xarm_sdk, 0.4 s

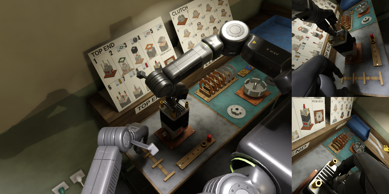R 426 4 1087, 3 -1 -100, 18 -98 2, 12, tips 14 31 125, 25 56 126, 7 61 125, -10 43 56, -22 42 51. L 338 238 1092, 0 0 -100, -50 87 0, 13, tips 15 -27 124, 15 -67 125, 7 -44 74, -10 -40 66, -22 -39 59. Base. Camera -42 435 1787, 58 -37 -72, -62 -78 -10
right.set_servo_cartesian([425.6, 3.9, 1087.0, 179.1, -1.5, 10.4])
right.set_gripper_position(109)
right.move_thumb(14.2, 31.4, 124.5)
right.move_index(24.8, 56.4, 125.7)
right.move_middle(6.5, 61.0, 125.2)
right.move_ring(-10.4, 43.2, 56.0)
right.move_little(-22.2, 42.2, 51.1)
left.set_servo_cartesian([338.0, 238.0, 1092.1, -179.9, 0.0, -150.0])
left.set_gripper_position(113)
left.move_thumb(14.6, -27.4, 124.2)
left.move_index(15.1, -66.7, 125.4)
left.move_middle(6.5, -43.7, 74.4)
left.move_ring(-10.3, -40.4, 66.0)
left.move_little(-21.7, -39.5, 59.2)
base.move(0.0, 0.0, 0.0)

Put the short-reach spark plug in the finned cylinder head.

right.set_servo_cartesian([426.0, 3.8, 1086.9, 179.0, -1.3, 20.9])
right.set_gripper_position(141)
right.move_thumb(14.2, 30.2, 124.5)
right.move_index(24.6, 59.0, 125.9)
right.move_middle(6.1, 63.1, 125.1)
right.move_ring(-10.5, 43.4, 55.9)
right.move_little(-21.8, 42.3, 51.1)
left.set_servo_cartesian([338.3, 238.1, 1091.9, -179.9, 0.0, -150.0])
left.set_gripper_position(112)
left.move_thumb(14.6, -27.6, 124.2)
left.move_index(15.3, -66.5, 125.0)
left.move_middle(5.7, -43.9, 74.2)
left.move_ring(-10.3, -40.4, 66.1)
left.move_little(-21.3, -39.5, 58.5)
base.move(0.0, 0.1, 0.0)
